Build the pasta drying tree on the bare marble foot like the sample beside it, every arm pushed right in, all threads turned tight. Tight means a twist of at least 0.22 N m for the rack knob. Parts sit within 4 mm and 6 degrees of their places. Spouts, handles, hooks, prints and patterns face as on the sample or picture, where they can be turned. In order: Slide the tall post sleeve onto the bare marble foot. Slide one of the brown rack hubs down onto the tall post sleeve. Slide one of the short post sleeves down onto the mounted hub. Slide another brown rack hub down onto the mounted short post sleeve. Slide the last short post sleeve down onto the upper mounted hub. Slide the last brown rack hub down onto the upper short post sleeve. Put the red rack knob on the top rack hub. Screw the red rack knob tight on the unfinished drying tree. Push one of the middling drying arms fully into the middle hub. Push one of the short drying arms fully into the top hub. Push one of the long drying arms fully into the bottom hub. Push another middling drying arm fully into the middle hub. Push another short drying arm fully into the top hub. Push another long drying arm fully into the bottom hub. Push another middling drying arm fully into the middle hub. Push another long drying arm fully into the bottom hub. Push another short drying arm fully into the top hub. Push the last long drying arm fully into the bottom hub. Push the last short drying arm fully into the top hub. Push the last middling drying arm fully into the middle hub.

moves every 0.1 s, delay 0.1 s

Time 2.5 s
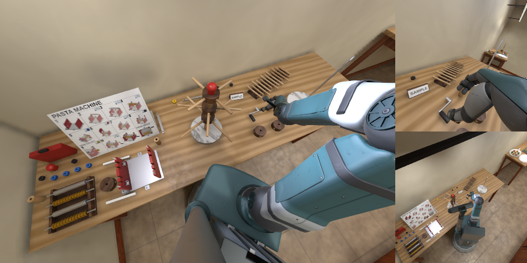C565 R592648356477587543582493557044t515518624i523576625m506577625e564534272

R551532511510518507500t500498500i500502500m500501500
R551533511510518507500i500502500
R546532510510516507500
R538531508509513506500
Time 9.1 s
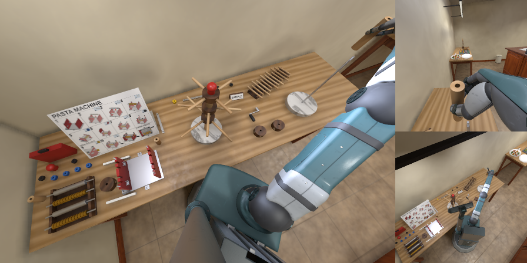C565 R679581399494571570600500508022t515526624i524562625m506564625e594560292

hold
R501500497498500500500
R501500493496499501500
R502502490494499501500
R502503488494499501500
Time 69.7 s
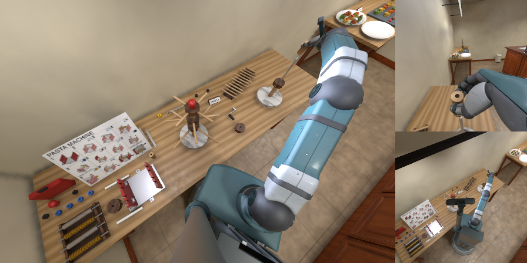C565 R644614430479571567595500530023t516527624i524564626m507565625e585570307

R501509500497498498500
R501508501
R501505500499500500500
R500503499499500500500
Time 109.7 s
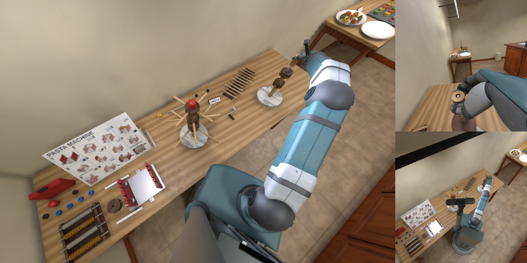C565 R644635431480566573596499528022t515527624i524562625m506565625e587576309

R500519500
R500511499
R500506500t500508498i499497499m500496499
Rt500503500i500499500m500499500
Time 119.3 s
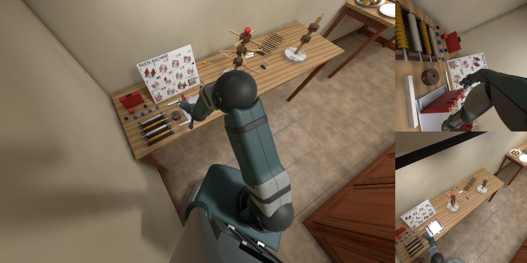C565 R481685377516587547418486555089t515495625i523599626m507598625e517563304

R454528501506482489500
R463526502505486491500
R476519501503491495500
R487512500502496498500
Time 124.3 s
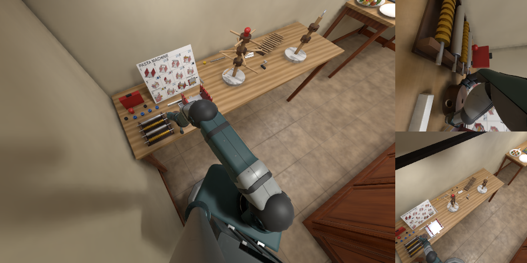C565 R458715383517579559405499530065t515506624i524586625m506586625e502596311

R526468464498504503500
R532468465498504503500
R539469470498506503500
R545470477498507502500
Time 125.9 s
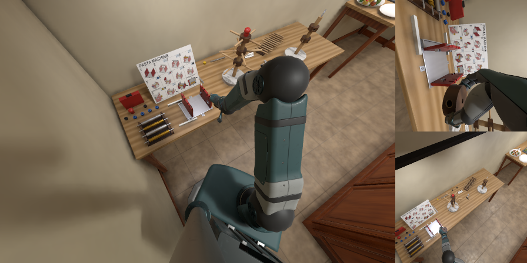C565 R535675386541581543430498571065t515506624i524585625m506585625e540553303

R551479525500509499500
R551478523500510500500
R551477521501510500500
R552476519501510500500
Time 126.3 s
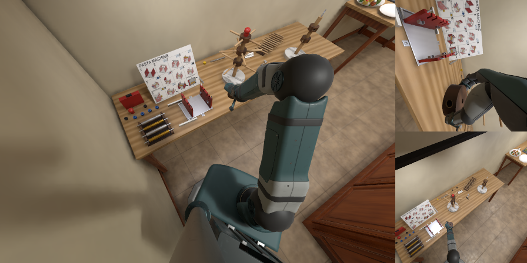C565 R557665397547580536441498581065t515506624i524585625m506585625e549552302

R552476518501510500500
R553477517500509500500
R553478517500509500500
R552478518501508500500
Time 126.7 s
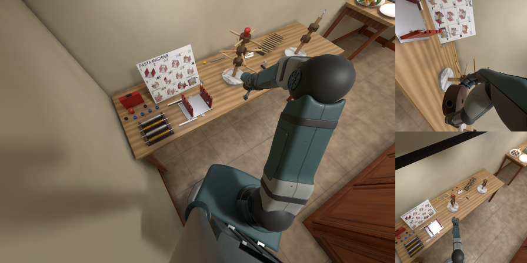C565 R580655404551581529453498588065t515506624i524585625m506585625e558551301

R552479519500508500500
R552481520500507499500
R552482522500506498500
R551484523500505498500
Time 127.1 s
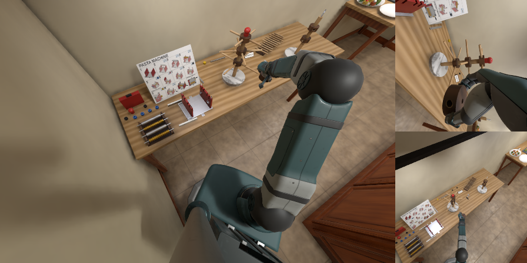C565 R603646413555580523463498593065t515506624i524585625m506585625e566554303

R545487523500504498500
R538490520500503498500
R526494514
R514496508500501499500
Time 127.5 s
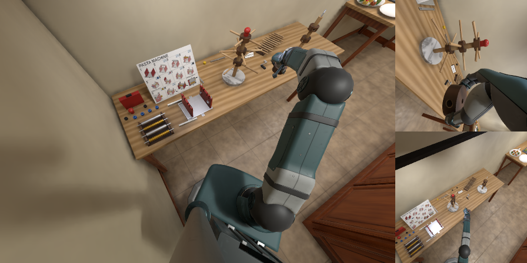C565 R621641421558579519469500595065t515506624i524585625m506585625e573563308

R506498503
hold
hold
hold
B502500500
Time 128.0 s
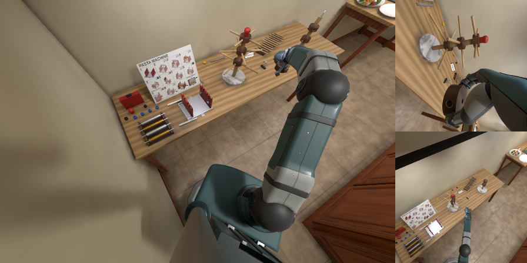C565 R624641423558579519469500595065t515506624i524585625m506585625e575566309

B506500501
B513500501
B520500502
B526500502
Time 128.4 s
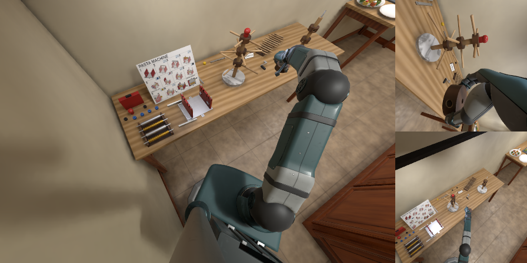C564 R624640423559579519469500595065t515506624i524585625m506585625e575566310

B532500502
B538500503
B544500504
B550500504
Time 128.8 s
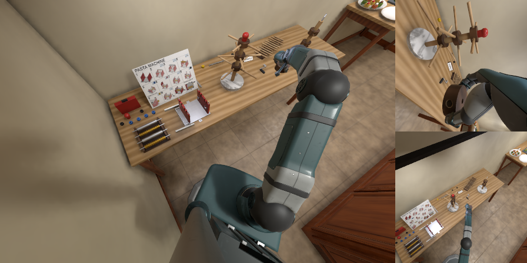C564 R624640423558579519469500595065t515506624i524585625m506585625e575566310

B555500504
B558500504
B562500505
B565500505
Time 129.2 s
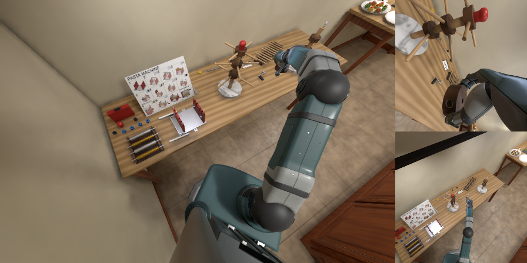C565 R624641423558579519469500595065t515506624i524585625m506585625e575566309

B568500506
B569501506
B571501506
B571500503
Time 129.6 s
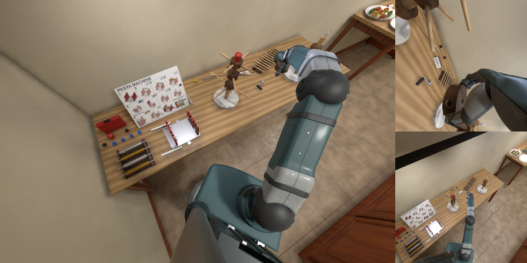C565 R624641423558579519469500595065t515506624i524585625m506585625e575566309

B572500503
B571500505
B569501506
B567501506
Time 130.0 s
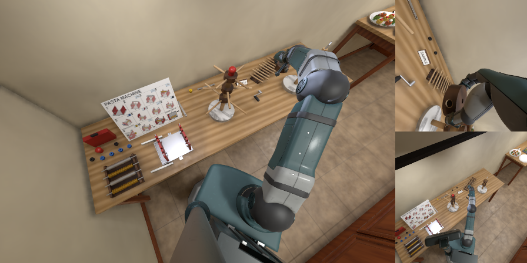C565 R624641423558579519469500595065t515506624i524585625m506585625e575566309

B565500504
B563500502
B558500504
B554500505
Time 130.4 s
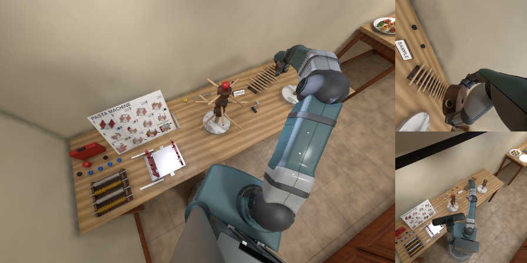C565 R624641423558579519469500595065t515506624i524585625m506585625e575566309

B549500504
B544500504
B538500503
B533500503
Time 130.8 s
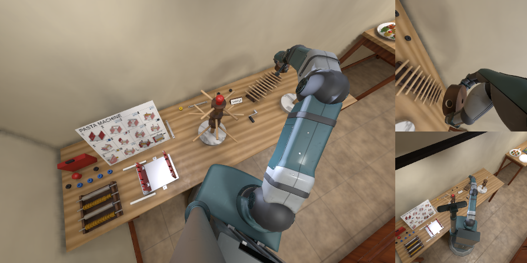C565 R624641423558579519469500595065t515506624i524585625m506585625e575566309

B527500502
B520500501
B513500501
B506500500
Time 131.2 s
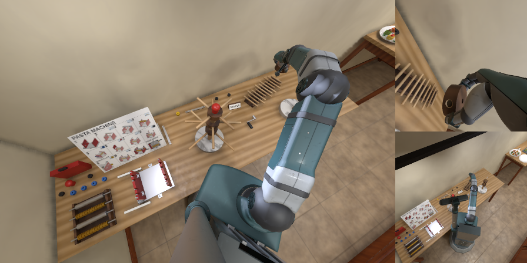C565 R624641423558579519469500595065t515506624i524585625m506585625e575566309

hold
hold
hold
hold
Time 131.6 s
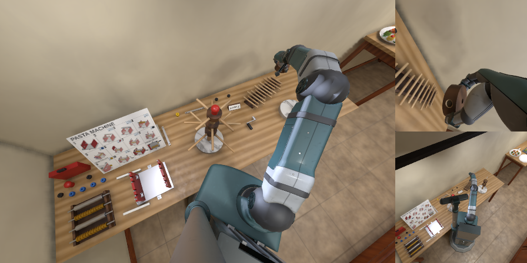C565 R624641423558579519469500595065t515506624i524585625m506585625e575566309

hold
hold
R505497498500501500500
R512494495500502500500
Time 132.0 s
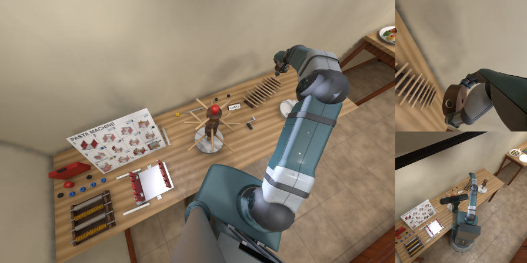C565 R624641423558579519469500595065t515506624i524585625m506585625e575566309

R522490490500503500500
R532486486500505500500
R540484483500506500500
R543483481500507500500
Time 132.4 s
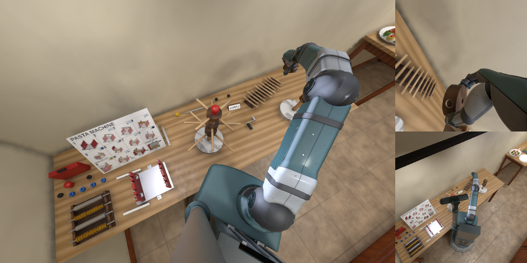C565 R635636418559579515475500597065t515506624i524585625m506585625e578565307

R545482481500507500500
R545482480500507500500
R545481481500507499500
R544479482500506499500
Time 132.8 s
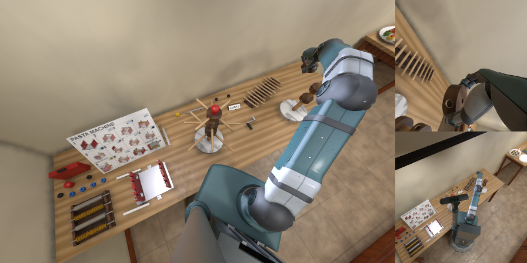C565 R654628409561579509486500599065t515506624i524585625m506585625e584564303

R543479482500506499500
R543481481500507500500
R539487481500506500500
R532494483500505500500
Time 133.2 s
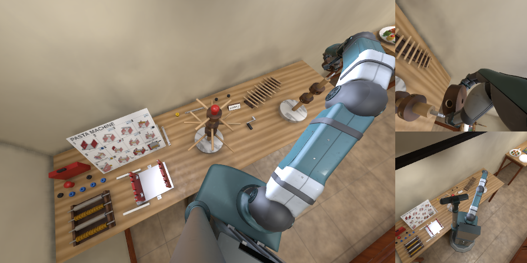C565 R673620401561579503495500600065t515506624i524585625m506585625e591567300

R520500488500504500500
R509505493
R503504497
hold
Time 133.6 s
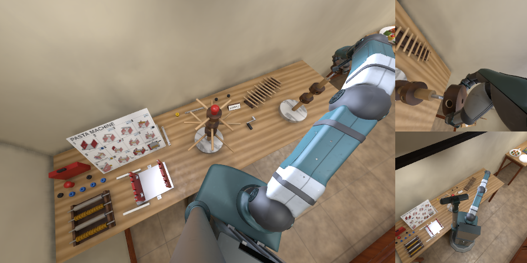C565 R680620396561579500500500600065t515506624i524585625m506585625e595569299

R501500500
hold
R500501500
R500505500500499499500
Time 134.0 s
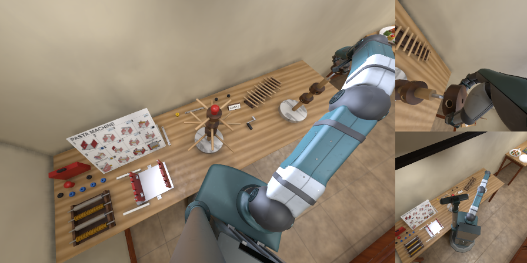C565 R680621396561579500500500600065t515506624i524585625m506585625e595569299

R500510500500499498500
R500509500
R500504500
R499502500
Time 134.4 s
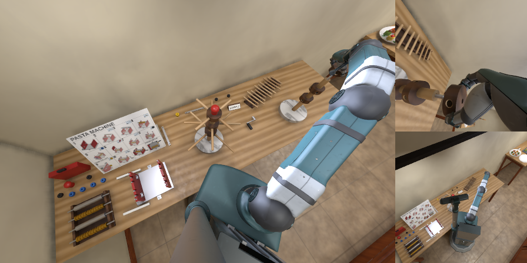C565 R680624396563578501499500600065t515506624i524585625m506585625e595569299

R499503500
R500503500
R500504500
R500505500
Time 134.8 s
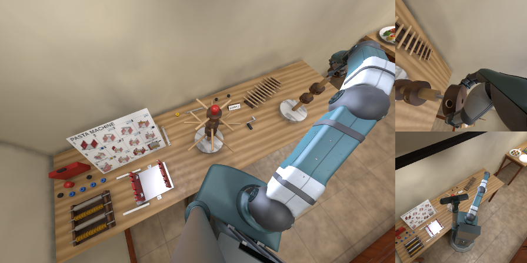C565 R680625396563578501499500600065t515506624i524585625m506585625e595569299

R500505500
hold
hold
hold
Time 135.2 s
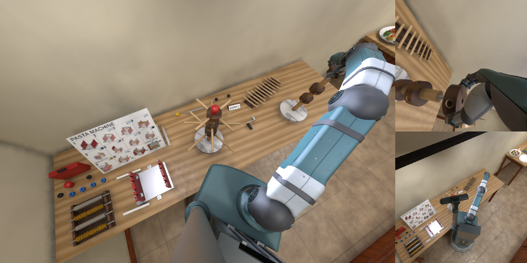C565 R680627397563578501499500600065t515506624i524585625m506585625e596570300

R500503500
R500506500
R500509500
R500511500
R500514500
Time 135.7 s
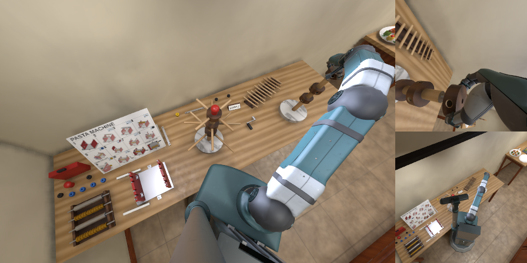C565 R680629397563578501499500600065t515506624i524585625m506585625e596571300

R500516500
R500512500
R500506500t501512500i500494500m500494499
R499502499t500504500i500498500m500498500
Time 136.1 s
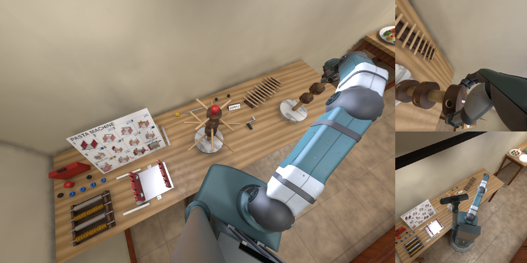C565 R680636397563578501499500600065t515506624i524585625m506585625e596572301

Rt500499500i500501500m500501500
Rt500497500i500503500m500503500
Rt500495500i500505500m500505500
Rt500490500i500511500m500511500
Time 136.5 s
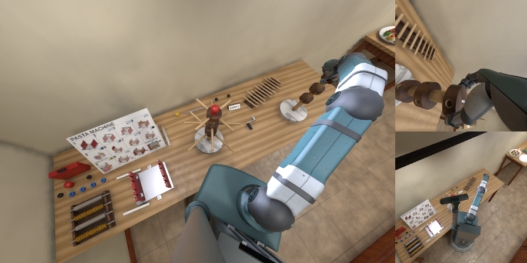C565 R680636396563578501499500600068t515504624i524587625m506587625e596572301

Rt500494500i500509500m500509500
Ri500505500m500505500
Rt500501500
R495499498
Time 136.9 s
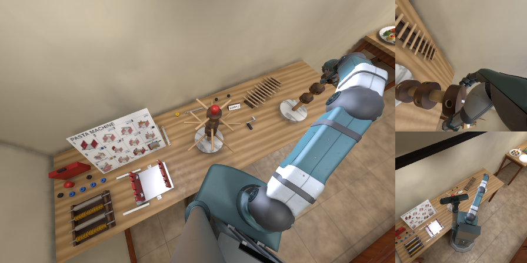C565 R680636396563578501499500600086t515496624i524597625m506597625e596572301

R490499496500499500500
R487499495
R488499495500499500500
R493499497
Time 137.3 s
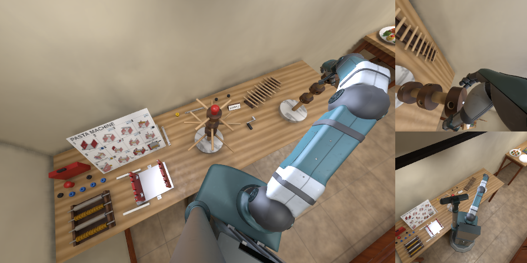C565 R677636395563578501498500600085t515497625i524597625m506597625e595568299

R498500499
hold
hold
hold
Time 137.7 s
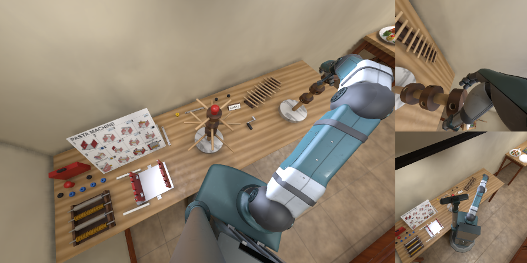C565 R675636394563578502497500600085t515497625i524597625m506597625e593566298

hold
hold
R501500501
hold
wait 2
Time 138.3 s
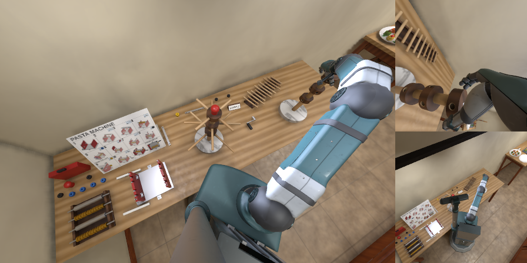C565 R675636395563578502497500600085t515497625i524597625m506597625e594567299

R495500496
R491500492
R495500491
R502500493
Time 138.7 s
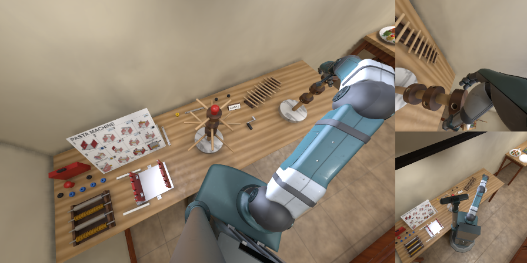C565 R673636392563578502497500600085t515497625i524597625m506597625e592564297

hold
hold
R503500501m500497500
R505500502
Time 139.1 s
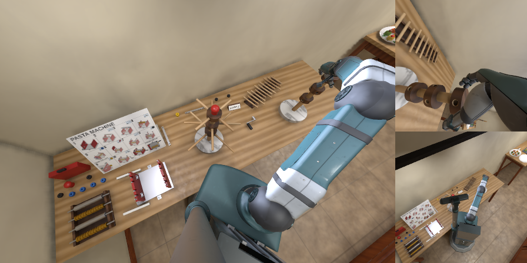C565 R674636392563578502497500600086t515497625i524597625m507599625e592563297

R507501503500501500500m500497500
R507501502m500497500
R504500501m499496500
hold
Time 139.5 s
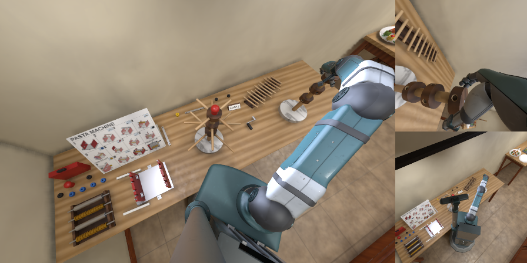C565 R676636393563578501498500600085t515497625i524597625m507598625e594565298

R501500499
hold
Rm500496501
R500500498
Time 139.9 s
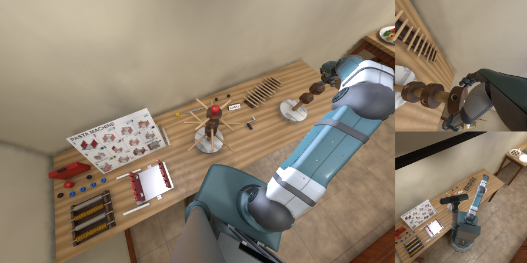C565 R676636393563578501498500600085t515497625i524597625m506597625e594566298

R498500497
R499500498500500500500m500495500
hold
R501500499m500494500
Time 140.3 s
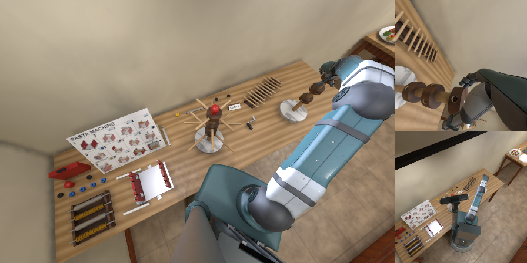C565 R675636393563578501498500600085t515497625i524597625m507597625e594565298

hold
hold
R500500501
R499500504
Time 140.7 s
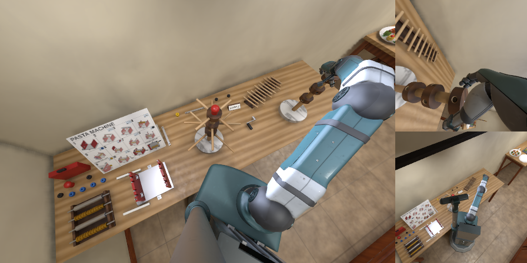C565 R675636393563578501498500600085t515497625i524597625m507597625e593565298

R499500504500499500500
R499500503
R499499502m499500500
Rm500503500
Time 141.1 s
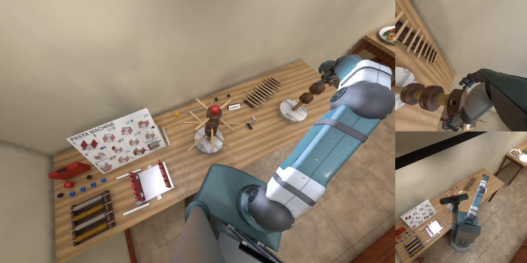C565 R675636395563578502497500600082t515497625i524597625m506592625e593566298

Rm500504500
R500500500
R499500501
R497499504
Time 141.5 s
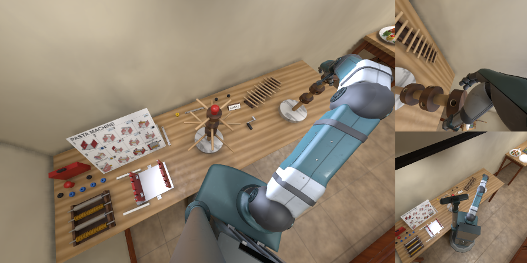C565 R674636395563578502497500600084t515497625i524597625m506596625e593566299

R493496507500499500500
R490491505500498500500
R488487502
R487487501500498500500
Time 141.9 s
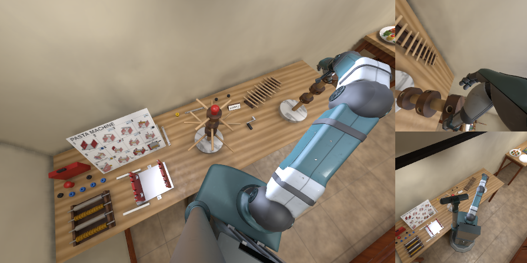C565 R671633397563578503495500600084t515497625i524597625m506596625e592565299

R485489503500498500500
R475492510500496501500
R464491517500495501500t500505500i500494500m500494500
R455489520500493501500t500511500i500488500m500488500
